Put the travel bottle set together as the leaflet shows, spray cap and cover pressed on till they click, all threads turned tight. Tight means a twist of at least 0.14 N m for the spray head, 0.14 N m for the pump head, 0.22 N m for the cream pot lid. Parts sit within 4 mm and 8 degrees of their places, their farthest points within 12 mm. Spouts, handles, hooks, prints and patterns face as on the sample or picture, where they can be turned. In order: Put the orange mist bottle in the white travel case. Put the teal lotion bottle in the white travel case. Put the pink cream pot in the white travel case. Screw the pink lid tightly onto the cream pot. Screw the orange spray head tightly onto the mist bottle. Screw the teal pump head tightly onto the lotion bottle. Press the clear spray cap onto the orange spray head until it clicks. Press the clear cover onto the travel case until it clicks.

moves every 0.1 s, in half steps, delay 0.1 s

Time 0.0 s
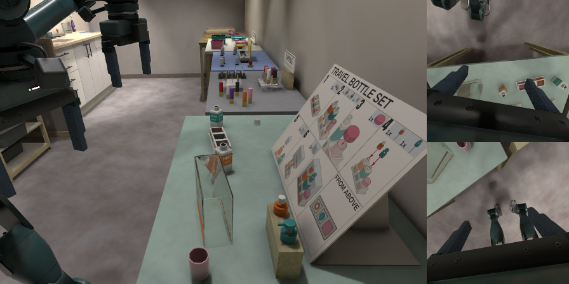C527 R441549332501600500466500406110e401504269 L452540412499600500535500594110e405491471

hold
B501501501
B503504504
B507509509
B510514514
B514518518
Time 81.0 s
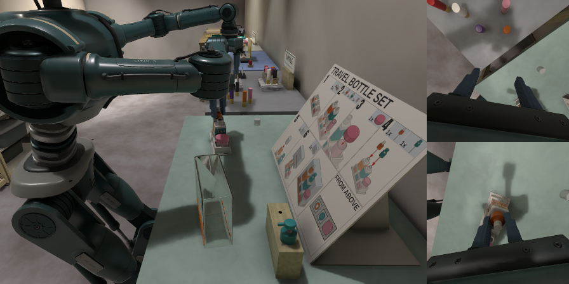C527 R503584465502600500578498563026e498532390 L516565528500600500561500421069e444519549

hold
hold
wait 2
R500490500
R500470500
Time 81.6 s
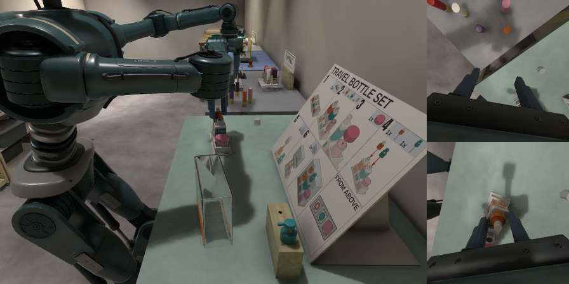C527 R503584465502600500578498563040e498532390 L516565528499600500561500421069e444519549

R501452496500498500500
R502440489500494500500
R505444473500490502507
R510458447500486502500
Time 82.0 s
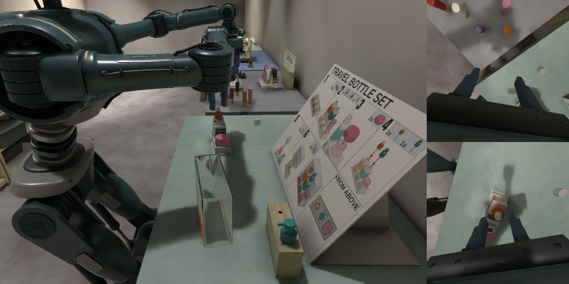C527 R503575464502600501576498565040e498528389 L516565528499600500561500421069e444519549

R517474423500482500500
R522482404500480500500
R524490395498480502500
R523496391498480502500
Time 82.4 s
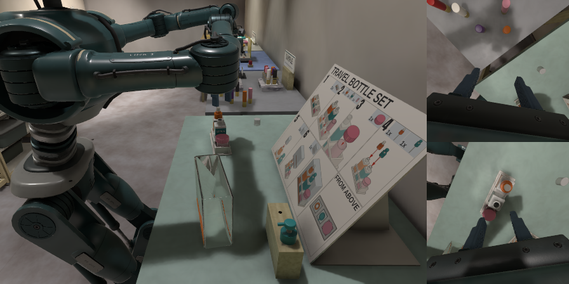C527 R506568449502600501568498574047e501525374 L516565528499600500561500421069e444519549

R523498391498480500500
R523500391500480500500
R524502393500482500500
R524504393498482502500
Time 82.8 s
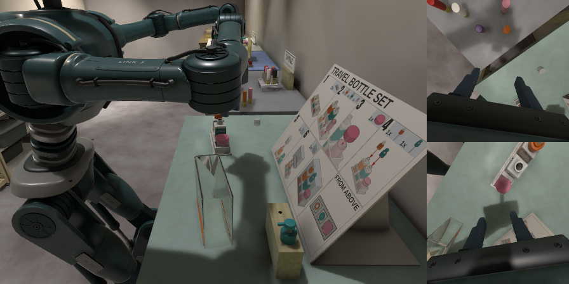C527 R512567422501600501554498584047e498526346 L516565528499600500561500421069e444519549

R524504393498480502500
R523504391498482500500
R523504391500482500500
R523504391500480500500
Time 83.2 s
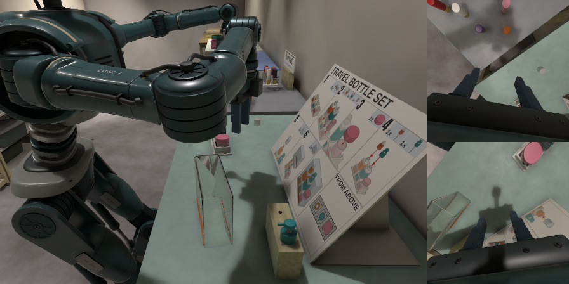C527 R517568399500600501542499591047e489527327 L516565528499600500561500421069e444519549

R524506393498480500500
R523506391498482500500
R524504393500482500500
R522504394500482500500
